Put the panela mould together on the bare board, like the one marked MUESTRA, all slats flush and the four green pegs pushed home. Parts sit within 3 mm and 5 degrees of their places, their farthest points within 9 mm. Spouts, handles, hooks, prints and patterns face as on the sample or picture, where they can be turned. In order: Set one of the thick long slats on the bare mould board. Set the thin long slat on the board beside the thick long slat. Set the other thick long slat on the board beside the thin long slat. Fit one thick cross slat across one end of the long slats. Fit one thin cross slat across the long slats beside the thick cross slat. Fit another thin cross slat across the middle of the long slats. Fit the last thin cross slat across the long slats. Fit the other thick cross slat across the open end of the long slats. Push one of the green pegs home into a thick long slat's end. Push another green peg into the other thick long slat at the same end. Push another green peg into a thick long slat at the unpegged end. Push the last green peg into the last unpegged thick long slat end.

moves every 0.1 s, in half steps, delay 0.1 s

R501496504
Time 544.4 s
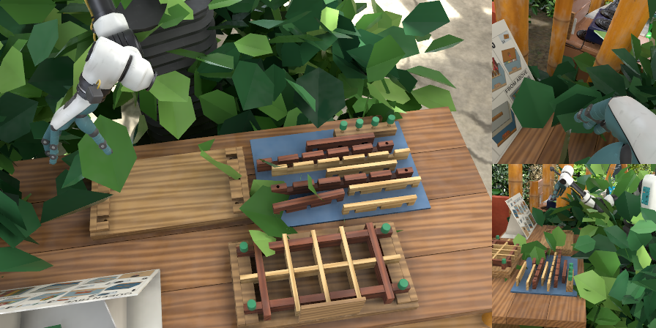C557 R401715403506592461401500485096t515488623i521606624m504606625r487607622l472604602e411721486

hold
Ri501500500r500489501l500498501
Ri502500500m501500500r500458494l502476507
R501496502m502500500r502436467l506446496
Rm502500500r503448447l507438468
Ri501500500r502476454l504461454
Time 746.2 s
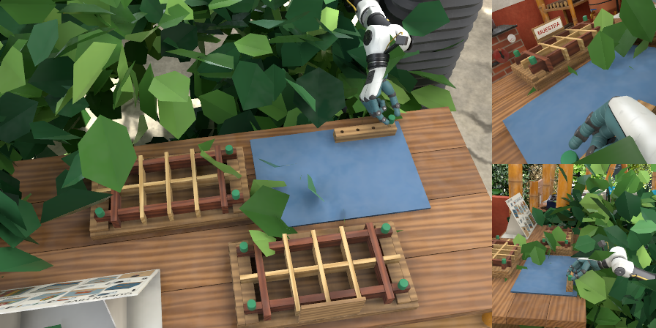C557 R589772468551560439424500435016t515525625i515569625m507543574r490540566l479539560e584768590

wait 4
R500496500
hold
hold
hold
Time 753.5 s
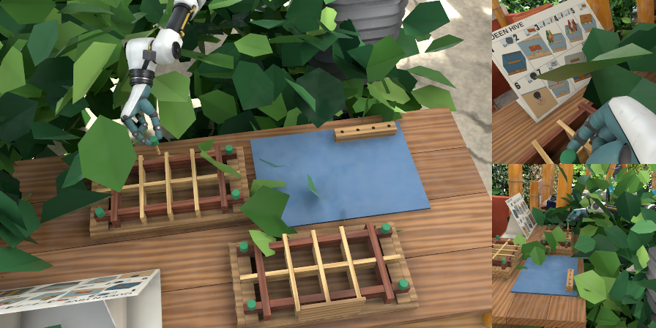C557 R426749436551560439424500435005t516534624i515563625m507545563r490543556l478542551e457721555

B501454499
B500456499
B500460500
B500463500
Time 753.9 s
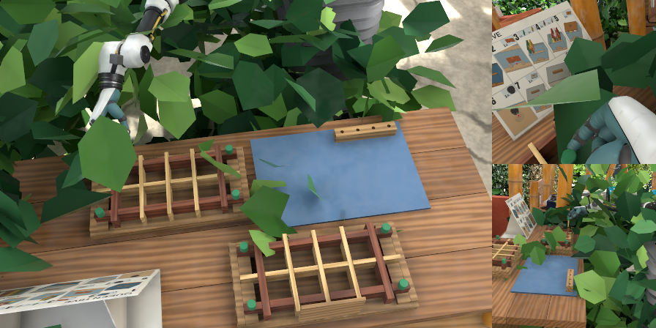C557 R407749434551560439424500436005t516534624i515563625m507545563r490543556l478542551e438721553

B500468500
B500473500
B500477500
B500482500
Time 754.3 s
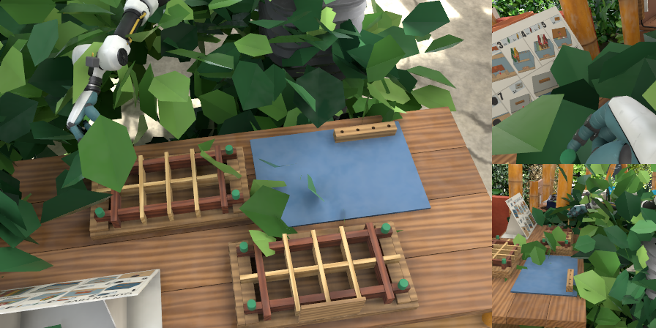C557 R395749432551560439424500436005t516534624i515563625m507545563r490543556l478542551e426720551

B500487500
B500493500
hold
hold
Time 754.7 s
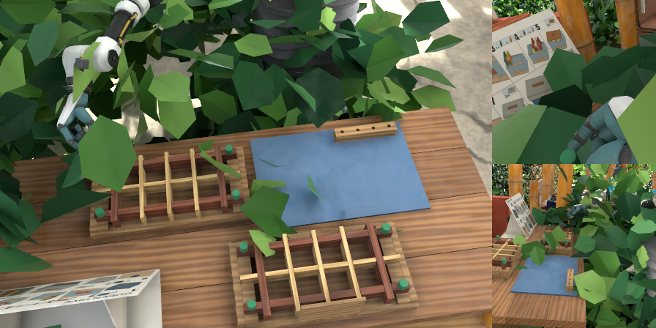C557 R391749432551560439424500436005t516534624i515563625m507545563r490543556l478542551e422720551

hold
hold
hold
hold
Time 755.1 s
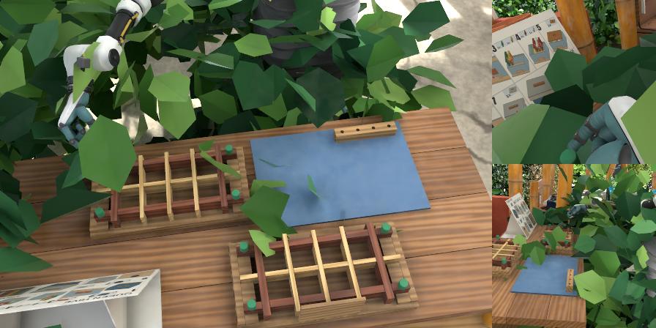C557 R392749432551560439424500436005t516534624i515563625m507545563r490543556l478542551e423721551

hold
hold
R504508505
R504522505498500501500
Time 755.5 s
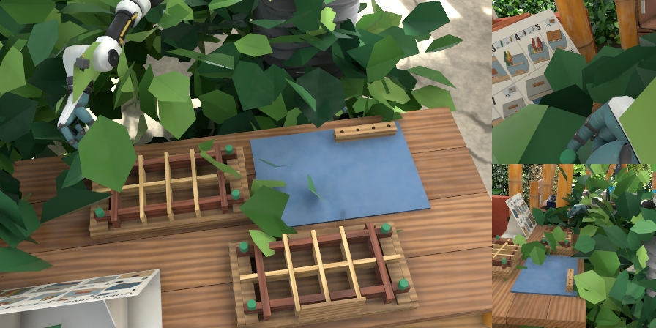C557 R392749432551560439424500436005t516534624i515563625m507545563r490543556l478542551e423721551

R505532506498500501500
R504528505
R504518505500500503500
R504512505
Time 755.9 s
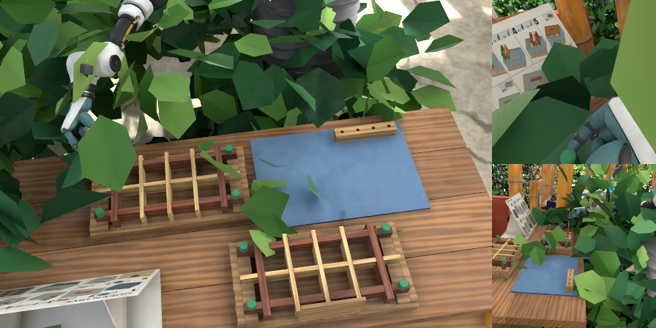C557 R392756432551560439424499435005t516534624i515563625m507545563r490543556l478542551e424724550

R503508503
R503508503
R504508502
R504508502
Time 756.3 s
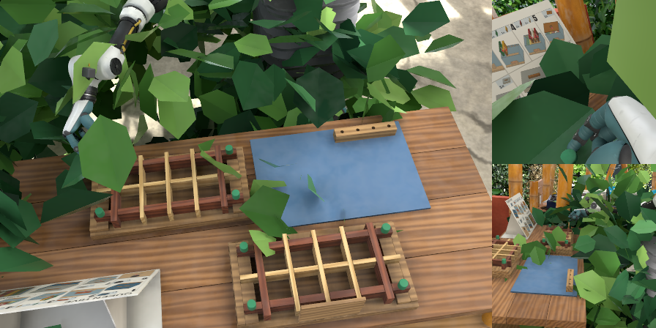C557 R392758432551561439424498435005t516534624i515563625m507545563r490543556l478542551e425725550

hold
R504504505
hold
hold
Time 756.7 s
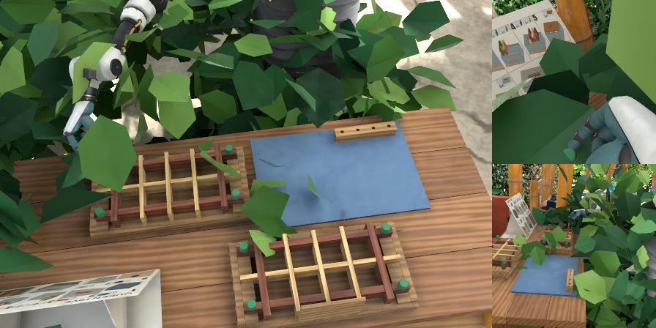C557 R392759432550561438424498435005t517534624i516563625m507545563r490543556l478542551e425725550

hold
R504504502t500517494i503483494
R504508502t500520493i503480493
R504512502
R504514502
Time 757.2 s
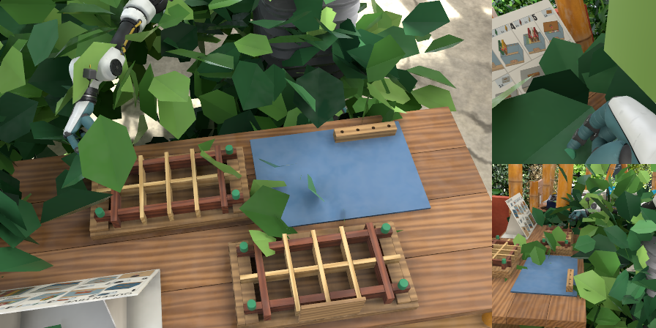C557 R392760432550561438424498435005t517534624i516563625m507545563r490543556l478542551e426725549

R505516503
R505518503
R503518503
R503518503
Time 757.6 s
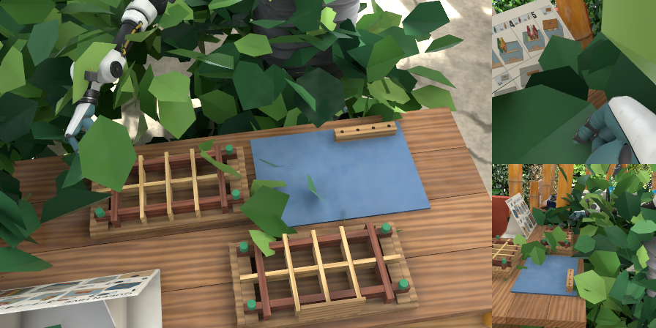C557 R392762432550560438424498435005t517534624i515563625m507545563r490543556l478542551e427726549

R504518502
R507516502
R505516503
R505516503
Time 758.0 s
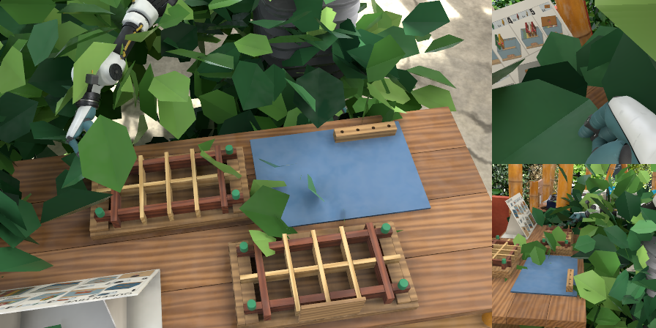C557 R392764432550560438424498435005t517534624i515563625m507545563r490543556l478542551e427727548

R504518502
R504518502
R503518503
R504518505
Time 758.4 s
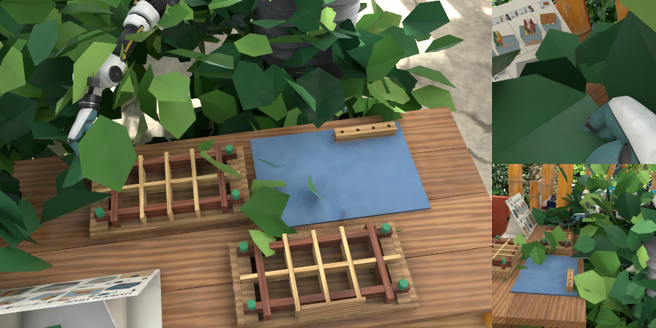C557 R392767432550560438424498435005t517534624i515563625m507545563r490543556l478542551e428728547

R505516503t499520493
R505516503
R504518502
R504518502
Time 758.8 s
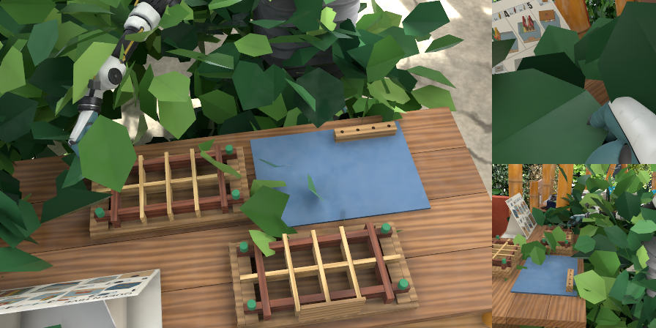C557 R391769432550560438424498435005t517534624i515563625m507545563r490543556l478542551e429729546

R505514503
R505510503
hold
hold
